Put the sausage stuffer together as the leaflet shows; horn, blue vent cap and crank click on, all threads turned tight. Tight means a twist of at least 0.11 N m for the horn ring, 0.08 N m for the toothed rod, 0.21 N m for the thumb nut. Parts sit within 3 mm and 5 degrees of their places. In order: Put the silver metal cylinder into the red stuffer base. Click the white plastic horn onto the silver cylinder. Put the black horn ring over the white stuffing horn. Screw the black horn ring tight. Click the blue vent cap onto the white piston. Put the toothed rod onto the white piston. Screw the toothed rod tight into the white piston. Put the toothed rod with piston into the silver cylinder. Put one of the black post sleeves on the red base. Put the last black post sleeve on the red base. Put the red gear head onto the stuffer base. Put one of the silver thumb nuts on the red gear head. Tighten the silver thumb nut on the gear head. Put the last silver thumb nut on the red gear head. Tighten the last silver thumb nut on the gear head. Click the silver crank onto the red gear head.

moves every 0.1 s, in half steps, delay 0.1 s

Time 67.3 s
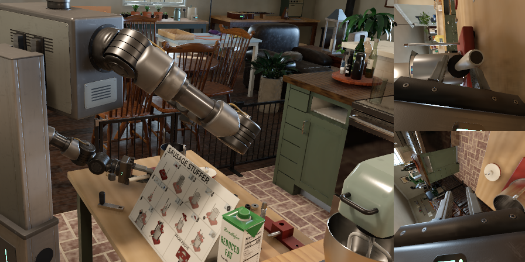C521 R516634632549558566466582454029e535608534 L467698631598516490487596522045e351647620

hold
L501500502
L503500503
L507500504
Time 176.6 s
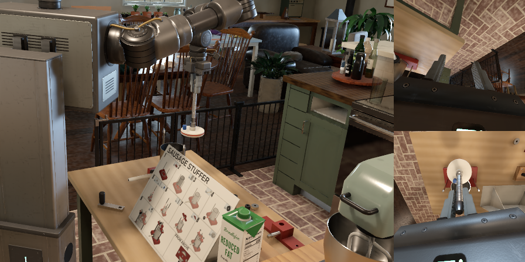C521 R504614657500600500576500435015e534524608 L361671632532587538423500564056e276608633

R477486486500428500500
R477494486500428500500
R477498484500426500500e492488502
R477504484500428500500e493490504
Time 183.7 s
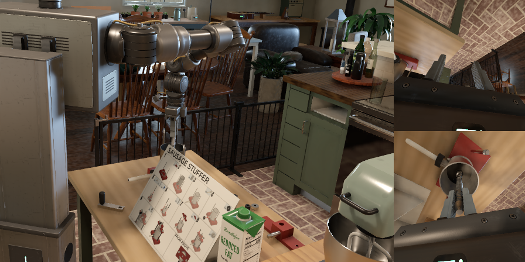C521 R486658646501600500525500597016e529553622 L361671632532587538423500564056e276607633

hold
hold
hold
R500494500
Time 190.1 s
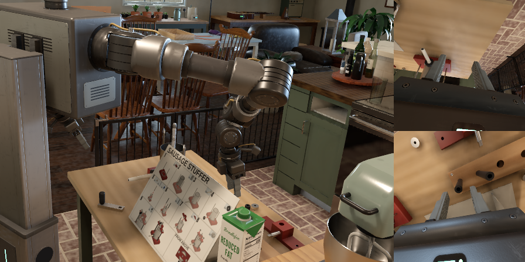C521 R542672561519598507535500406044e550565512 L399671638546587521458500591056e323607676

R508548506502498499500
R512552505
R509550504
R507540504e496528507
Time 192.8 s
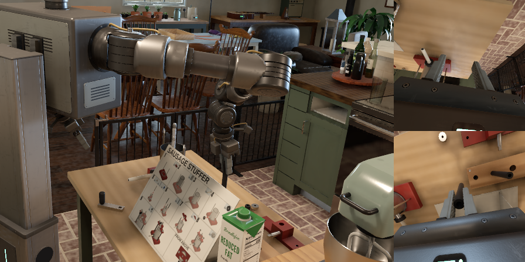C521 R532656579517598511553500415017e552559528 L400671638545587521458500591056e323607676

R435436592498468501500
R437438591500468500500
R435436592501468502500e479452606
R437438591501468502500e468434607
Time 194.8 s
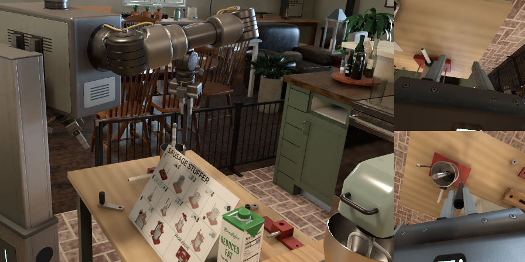C521 R498628629508598519592500460017e535538580 L399671638546587521458500591056e323607676

R501508498
R499510498
R500510500
R500510500
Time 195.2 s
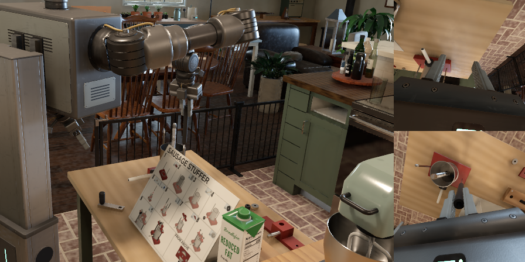C521 R498630629508598519592500460017e535539580 L399671638545587521458500591056e323607676

R499512498
R499512498
R499510498
R500510500
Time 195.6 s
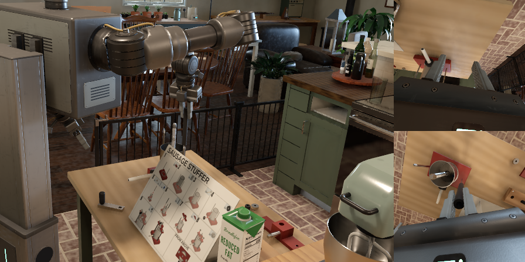C521 R498632629508598519592500460017e535541580 L400671638545587521458500591056e323607676

R500508500
R500506500
hold
hold
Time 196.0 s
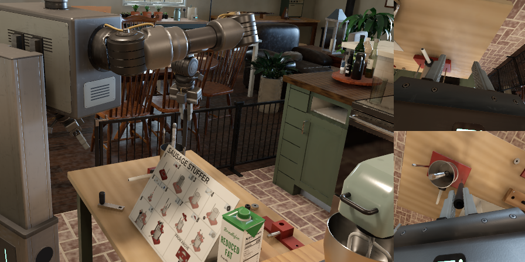C521 R498633629508598519592500460017e535542580 L400671638545587521458500591056e323607676

hold
R500516500
R500532500
R499548498
R500552500
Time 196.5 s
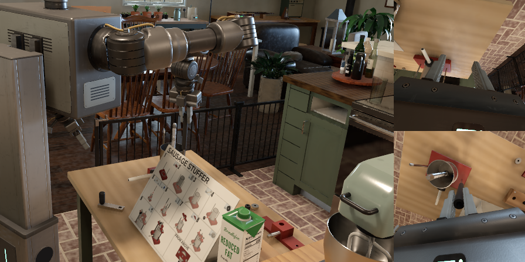C521 R498638629508598519592500460017e535546581 L399671638546587521458500591056e323607676

R500558500
R500558500
R499558498e499540504
R499556498e501540502
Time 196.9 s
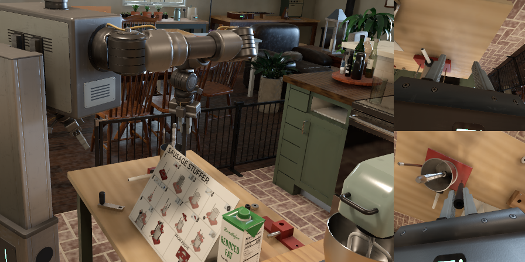C521 R498649629508598519592500460017e534554582 L399671638545587521458500591056e323607676

R499556498e499538502
R500556500e498544501
R500556500e498538501
R499558498
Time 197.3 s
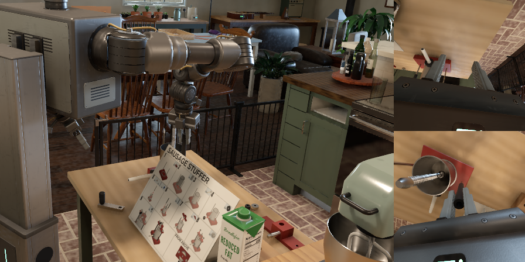C521 R498660629508598519592500460017e534562583 L399671638545587521458500591056e323607676

R500556500
R498556501
R498550501
R499540498
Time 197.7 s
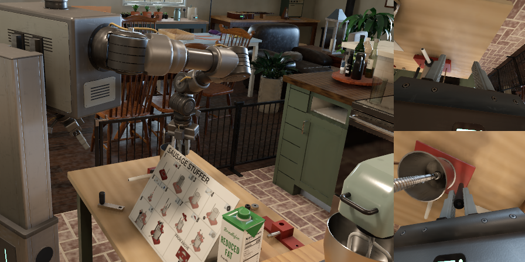C521 R498671629508598519592500460017e532570583 L400671638545587521458500591056e323607676

R500532500
R500524500
R500512500
hold
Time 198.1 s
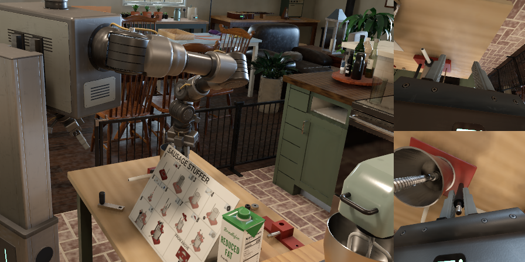C521 R498676629508598519592500460017e532573583 L399671638546587521458500591056e323607676

hold
R500504500501500502514
hold
hold
hold
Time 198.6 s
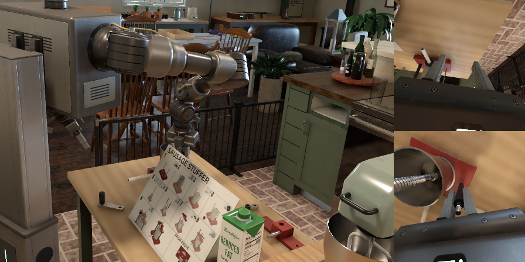C521 R498676629508598520592500460025e532574582 L399671638546587521458500591056e323607676

R500500500
hold
R499488496
R498470494
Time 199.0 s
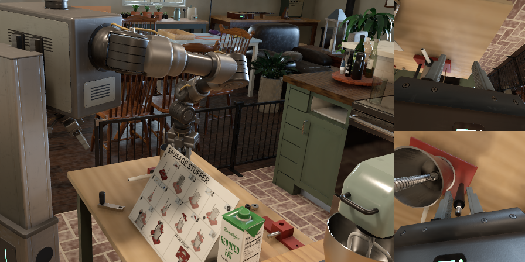C521 R498676629508598520592501460031e532574582 L399671638545587521458500591056e323607676

R496446487
R496428478500502500500
R500424456498514501500e521442486
R510436426497530503500e530448468
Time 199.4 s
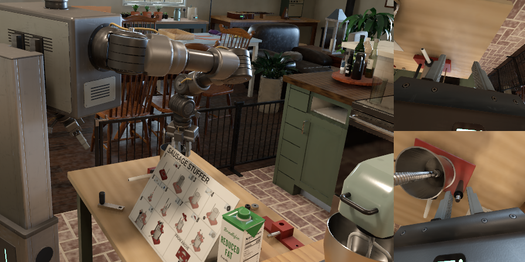C521 R497666626508598520591501459031e535565580 L400671638545587521458500591056e323607676

R521450398495542506500
R527462386495548506500
R530466381495552504500
R530470379495554504500
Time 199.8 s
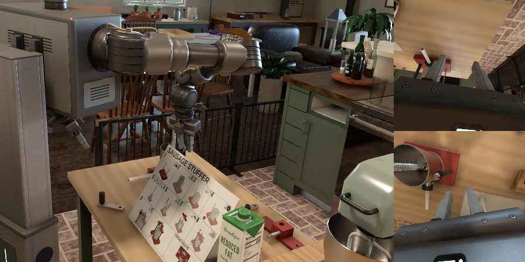C521 R501656607510598516577502436031e542559569 L399671638545587521458500591056e323607676

R533474382495556504500
R540480385494558502500e531480420
R552490385496560499500e532484408
R564500390496562499500e529488392
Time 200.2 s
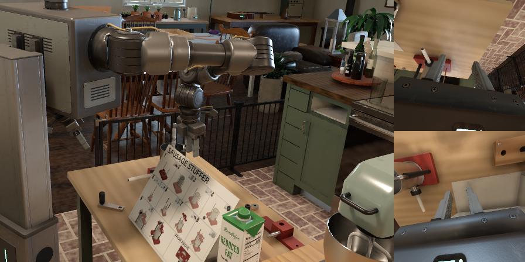C521 R507651585513599509548501412031e548555553 L399671638546587521458500591056e323607676

R574512397496562499500
R584520407498562499500
R589528418498560499500
R594538427497560497500
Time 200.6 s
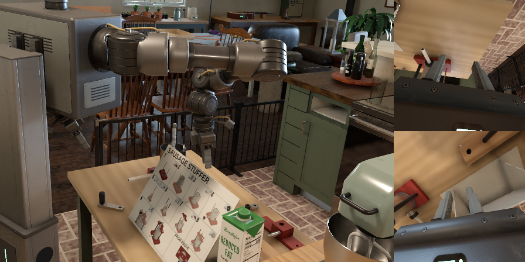C521 R522654566515599501509500400031e552556528 L400671638545587521458500591056e323607676

R596542435499558496500
R597544439498556494500
R594546442500552494500
R581550450500544494500
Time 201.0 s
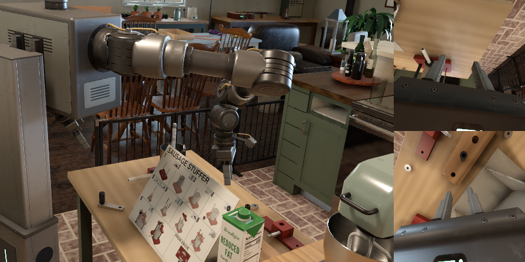C521 R540662553516598494471499404031e550559511 L399671638546587521458500591056e323607676

R560550464500532494500
R536546479
R515532494
R504516499
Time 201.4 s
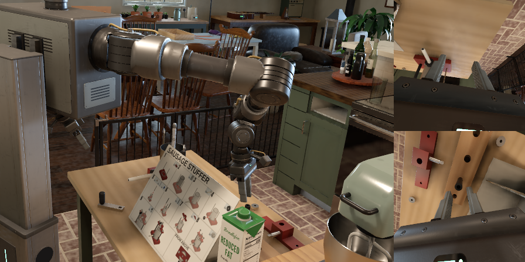C521 R551671547518598491454500411031e550563508 L400671638545587521458500591056e323607675

hold
R498500501500500500500
hold
R500502500500500500513
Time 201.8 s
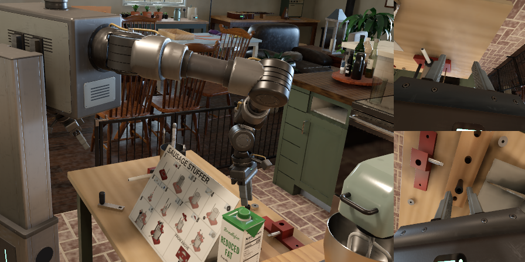C521 R551672547518598491454500411031e550563509 L399671638545587521458500591056e323607675

R502514499
R504528499499500498500
R507542496
R509548493
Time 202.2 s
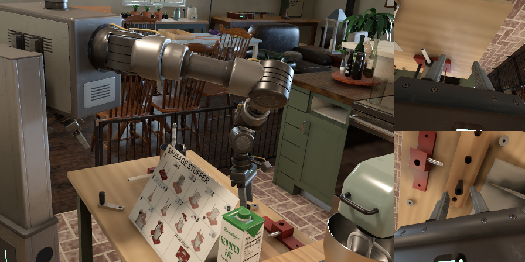C521 R551676547519598490454500411044e550566510 L399671638545587521458500591056e323607675

R509546493
R507538496
R504522499
R502508499
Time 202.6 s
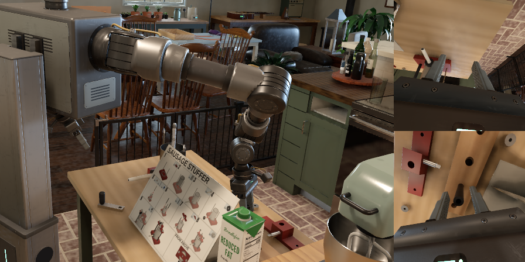C521 R553684546519598490454500411044e549569512 L400671638545587521458500591056e323607675

hold
hold
hold
R500500500500502500460
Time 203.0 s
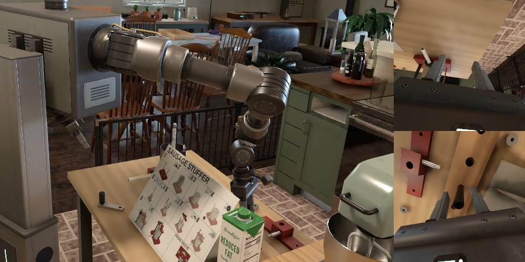C521 R553685546519598490454500411044e549570512 L399671638545587521458500591056e323607675

R500500500500502500460
R498500501500500500460
R498498501500500500460
R500498500500500500472
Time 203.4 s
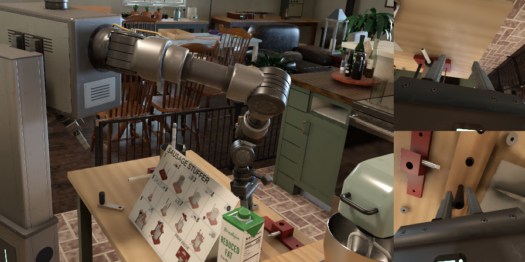C521 R553685546519598490454500411017e549570512 L400671638545587521458500591056e323607675

hold
R500500500
hold
R498490501
R500472500
